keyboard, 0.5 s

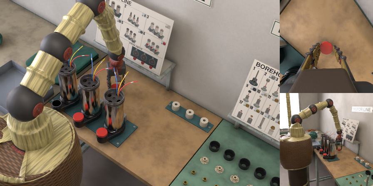R -73 1540 1472, -3 99 15, 98 0 20, 50. Base. Camera 1594, 3 73 68, 100 -4 0

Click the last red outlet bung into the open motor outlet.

> a9 r108 w14 e2 x10
